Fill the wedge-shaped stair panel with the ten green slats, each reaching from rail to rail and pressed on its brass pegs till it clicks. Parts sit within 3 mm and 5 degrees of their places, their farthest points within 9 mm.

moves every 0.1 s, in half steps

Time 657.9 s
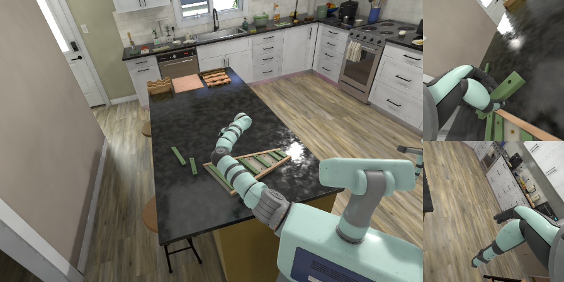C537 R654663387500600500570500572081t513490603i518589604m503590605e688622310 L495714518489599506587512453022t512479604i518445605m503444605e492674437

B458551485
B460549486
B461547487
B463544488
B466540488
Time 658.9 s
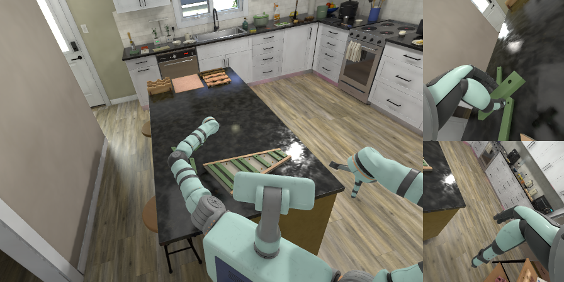C537 R604663374500600500575500566081t513490603i518589604m503590605e628622295 L456714519490599506583512446022t513480604i518445605m503445604e445674438

B486517495
B489513496
Lt500489498m500503499 B493509497
B497504499
hold
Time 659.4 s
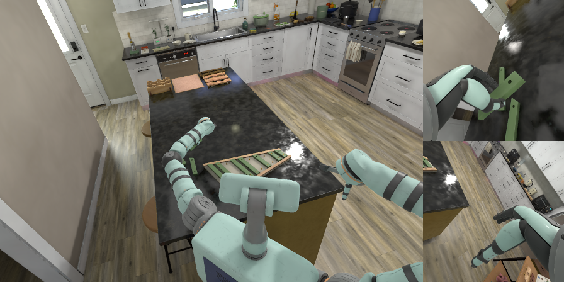C537 R598663373500600500576500565081t513490603i518589604m503590605e620622293 L452714519490599507583512445022t513479604i518445605m503445604e438674439

hold
hold
hold
hold
hold
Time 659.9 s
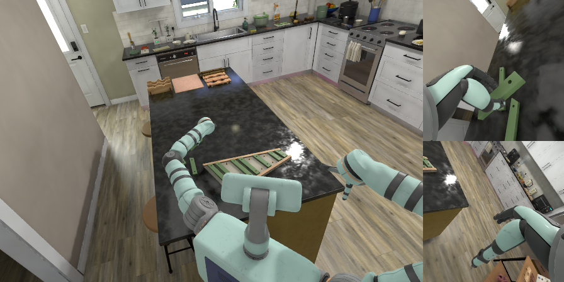C537 R598663373500600500576500565081t513490603i518589604m503590605e620622293 L452714519490599507583512445022t512479604i518445605m503445604e438674438

hold
hold
hold
L524498492500506500500
L547502488500516500500
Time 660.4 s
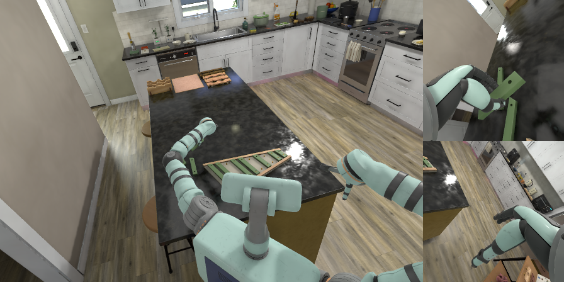C537 R598663373500600500576500565081t513490603i518589604m503590605e620622293 L456714519490599507581512442022t512479604i518445605m503445604e438674438

L565504486500528500500
L577506485500538500500
L587508483500546500500
L595510481500550500500
L598510480501552498500
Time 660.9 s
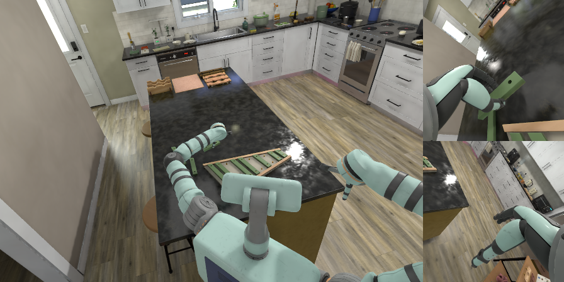C537 R598663373500600500576500565081t513490603i518589604m503590605e620622293 L479718515493599510552512415022t512479604i518445605m503445604e439676439

L599508481501554498500
L599508481501554498500
L598510480500552500500
L597510482500552500500
L598510482499554497500
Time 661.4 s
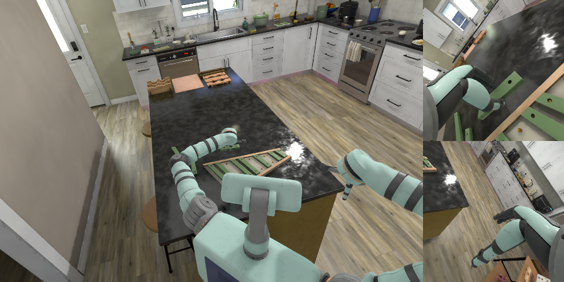C537 R598663373500600500576500565081t513490603i518589604m503590605e620622293 L506721511499599512504512401022t512479604i518445605m503445604e443681441

L598510482499554497500
L598510482501554498500
L598510482501554498500
L599510481501552498500e550516512
L599510481500552500500
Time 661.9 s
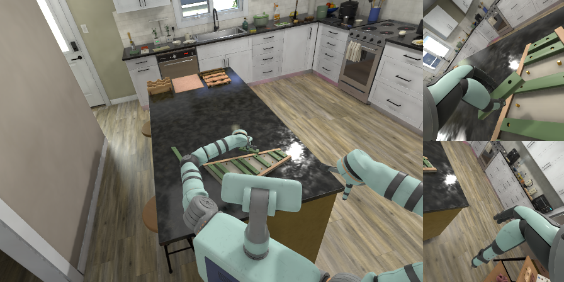C537 R598663373500600500576500565081t513490603i518589604m503590605e620622293 L533725506505599511456512411022t512479604i518445605m503445604e454686444

L598508482500554500500
L593512484501552498500
L586516485501548498500
L569524488501542498500
L547534490499534497500
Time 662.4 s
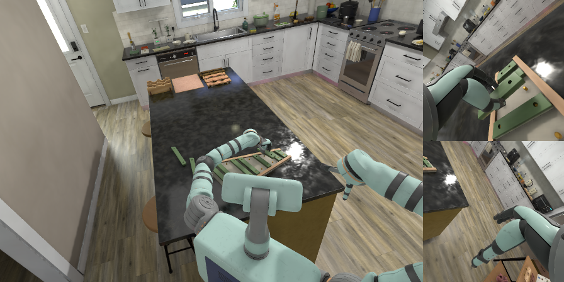C537 R598663373500600500576500565081t513490603i518589604m503590605e620622293 L556731503509599507422512439022t512479604i518445605m503445604e471692445

L523536494501522498500
L506532496500512500500
L499518497
L499504497
hold
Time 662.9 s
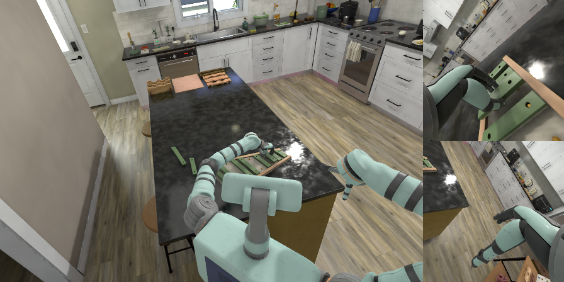C537 R598663373500600500576500565081t513490603i518589604m503590605e620622293 L558738503510599506417512446022t512479604i518445605m503445604e475696444

hold
hold
hold
L496496498
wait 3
L498500499497502496500
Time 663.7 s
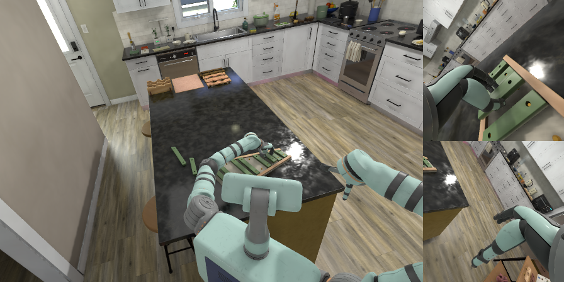C537 R598663373500600500576500565081t513490603i518589604m503590605e620622293 L558738503510599506417512445022t512479604i518445605m503445604e475696444

L500502500496504496500
L498504499496504498500
L499504497498502499500
L499506497
L499508497
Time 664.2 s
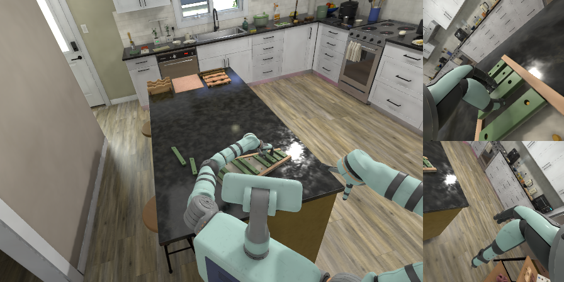C537 R598663373500600500576500565081t513490603i518589604m503590605e620622293 L558740503512599503416512447022t512479604i518445605m503445604e476697444

hold
hold
hold
L499506497t501479494i500513496m500506499
L499514497t503467486i499521491m500510496
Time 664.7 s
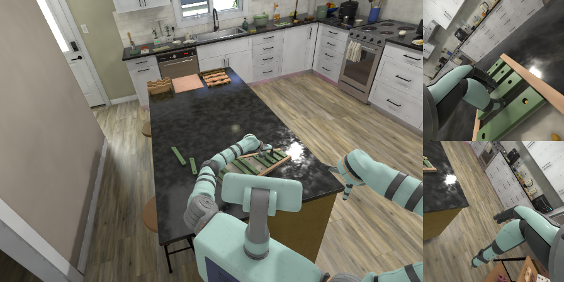C537 R598663373500600500576500565081t513490603i518589604m503590605e620622293 L558741503512599503416512447021t513479604i518446605m503445605e476698443

L499514497t504463482i499524489m501512495
L499518497t505462482i499525489m501513495
L498524499i500526488
L501530498t505463482
L501532498i499526488
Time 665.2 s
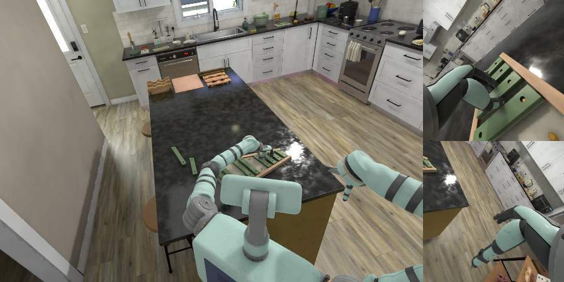C537 R598663372500600501576500565081t513490603i518589604m503590605e620622294 L558742503514599505416514447019t512477604i518445605m503445605e477699443

L500528500
L500516500
L500502500
L500494500
L498490499
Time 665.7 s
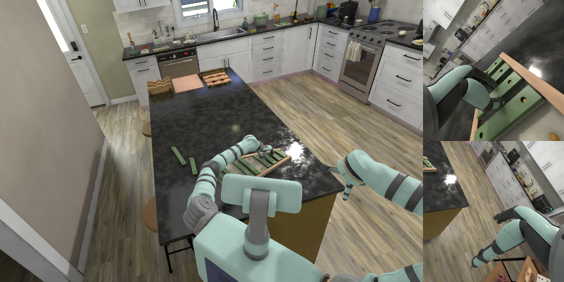C537 R598663373500600500576500565081t513490603i518589604m503590605e620622294 L558742503512599504416512447019t512478604i517446605m503445605e477699443

L499490497
L499490497
hold
hold
L499494497t503470488i499519492m501510496
L499496497t501489497i500507498m500503499
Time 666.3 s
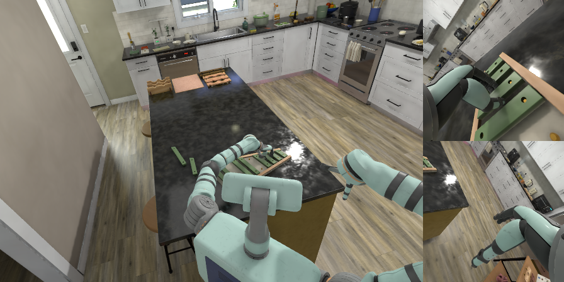C537 R598663373500600500576500565081t513490603i518589604m503590605e620622293 L558742503512599503416512447020t512478604i517446605m503445605e476698443

Lt500501500i500499500m500499500
Lt500501500i501499500m500499500
L499494497t500502500i500499500m500498500
L499490497i500498500m500498500
L499482497t500505500i500495500m500495500
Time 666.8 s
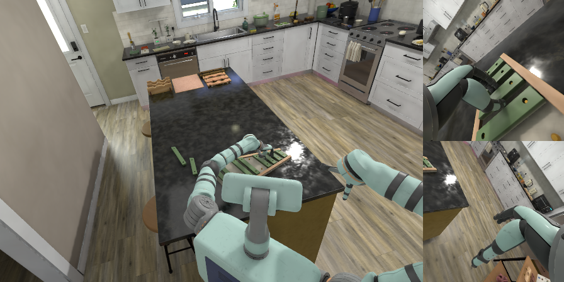C537 R598663373500600500576500565081t513490603i518589604m503590605e620622293 L558741503512599503416512447026t512481604i517443605m503442605e476698443

L497474496t500510500i500490500m500490500
L487464495500502500500t500508500m500492500
L472458497t500504500
L442468500500504500500
L415482500500508500500t501499500
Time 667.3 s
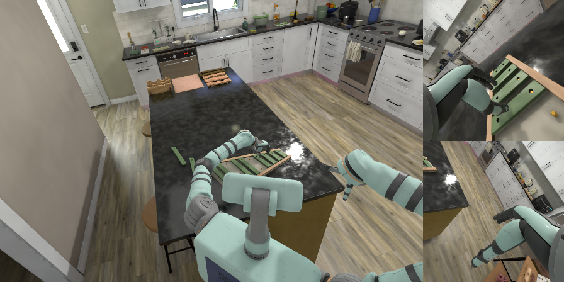C537 R598663373500600500576500565081t513490603i518589604m503590605e620622293 L549733503513599503415512449043t512489605i517433606m503434606e469695444

L400490499502510501500
L393494500502510501500
L393498500500510500500e421492483
L394498498500510500500e427488481
L394498498500508500500
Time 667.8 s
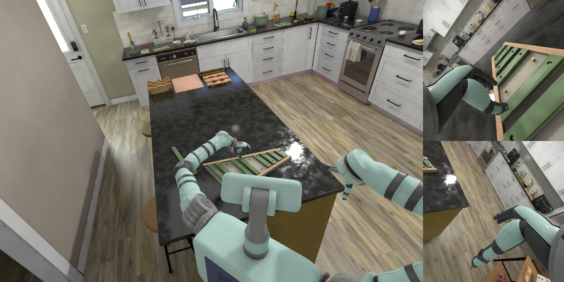C537 R598663373500600500576500565081t513490603i518589604m503590605e620622293 L520732503513599504410513457042t513488605i517433606m503434606e446693440

L394498498500508500500
L393498500499510502500
L394498501499510502500
L395496499502508501500
L395496499502508501500
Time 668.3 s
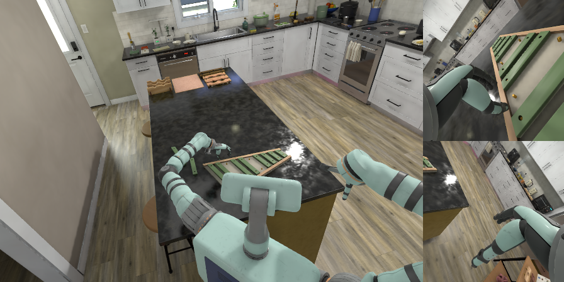C537 R598663373500600500576500565081t513490603i518589604m503590605e620622293 L491732504513599503407513465042t513488605i517433606m503434606e430690433

L395498499500510500500
L395498499500510500500
L395498499501508503500
L395498499501508503500
L398496498500508500500e496514496
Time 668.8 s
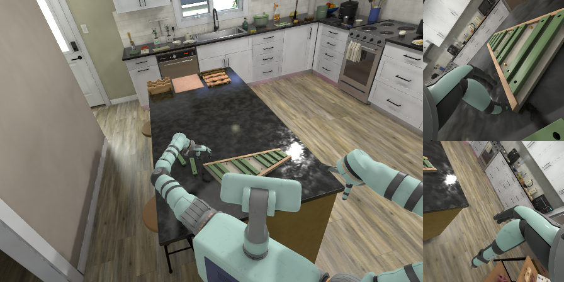C537 R598663373500600500576500565081t513490603i518589604m503590605e620622293 L462732504513599503405513473042t513488605i517433606m503434606e423689428

L403500498500508500500e507526499
L419512497501508503500e516526508
L437520497500506504500e522520513
L466528496499504502500e523522512
L488532496e520520510
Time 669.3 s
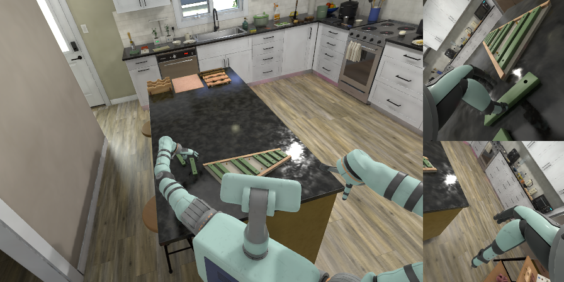C537 R598663373500600500576500565081t513490603i518589604m503590605e620622293 L445738504514599503403514479042t513488605i517433606m503434606e426695429

L499520497
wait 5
L502496496
hold
L502496496
hold
hold
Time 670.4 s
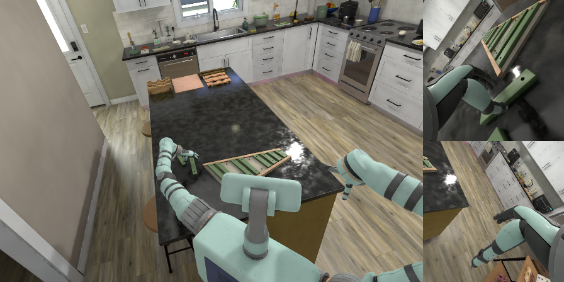C537 R598663373500600500576500565081t513490603i518589604m503590605e620622293 L445740504513599503403513479042t513488605i517433606m503434606e427696430

L502508496501500503500t500497500i500503500m500503500
L503520495t500495500i500505500m500505500
L501520494i500505500m500506500
L500512496t500495500i500506500m500506500
Lt500496500i500506500m500506500
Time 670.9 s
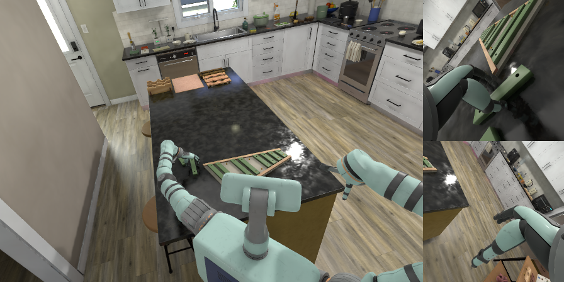C537 R598663373500600500576500565081t513490603i518589604m503590605e620622293 L445744504512599503403512479032t513483605i517439606m503440606e427698429

L501498498t500496500i500506500m500506500
Lt500496500i500506500m500506500
Lt500496500i500506500m500506500
Lt499500500m500501500
L500494496t500495499i500503499m500502499
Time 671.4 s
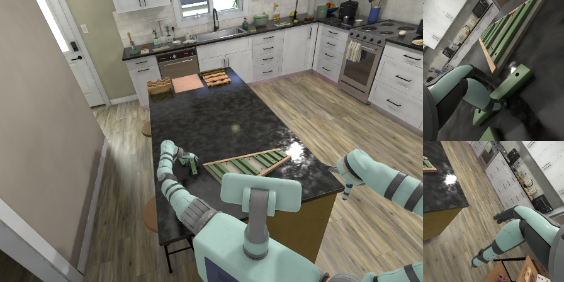C537 R598663373500600500576500565081t513490603i518589604m503590605e620622293 L445744504512599503403512479023t513481605i517446606m503446606e428698429

L500478496t500490498i500504498m500502498
L504460497500498500500t501486497i500506498m501504498
L518446496500496500500i500506498
L539442493500494500500t501487497i500508498m500505499
L568456490500490500500
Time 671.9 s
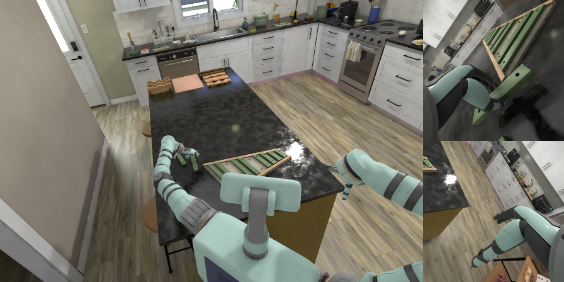C537 R598663373500600500576500565081t513490603i518589604m503590605e620622293 L449735504511599503404511476022t513480605i518446605m504445605e423695427

L592478486501490498500
L603490487501490498500
L605494488501488498500
L605496488501488498500
L605496488501490498500
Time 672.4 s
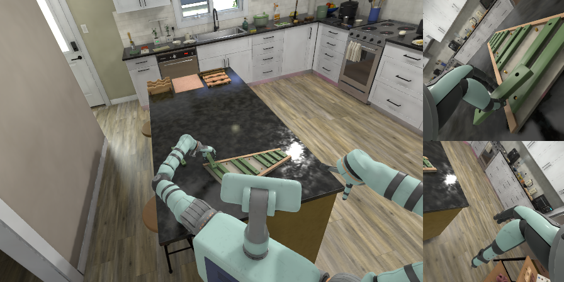C537 R598663373500600500576500565081t513490603i518589604m503590605e620622293 L476732501510599504407511466021t513480605i518446606m503446606e423696426

L605496488501490498500
L605496488501488498500
L605494488500488500500
L607494487500488500500
L607496487501490498500
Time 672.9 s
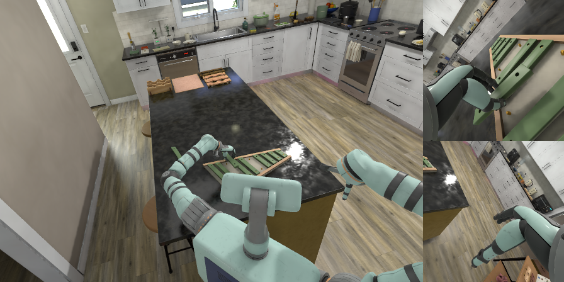C537 R598663373500600500576500565081t513490603i518589604m503590605e620622293 L505733498510599505411511456021t513480605i518446606m503446606e432698433

L605496488501490498500
L600494488501488498500
L596494488501490498500
L584500489503492499500
L567506491502492501500
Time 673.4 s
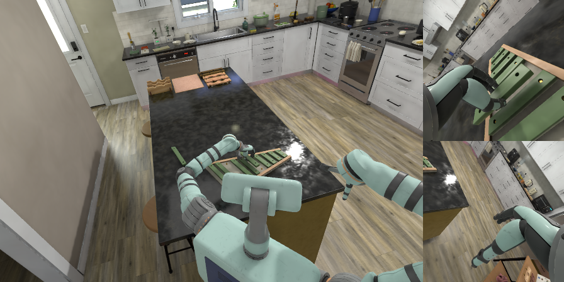C537 R598663373500600500576500565081t513490603i518589604m503590605e620622293 L531733496510599506415512448021t513480605i518446606m503446606e449701439

L541518494500494500500
L521524495
L506516496
hold
hold
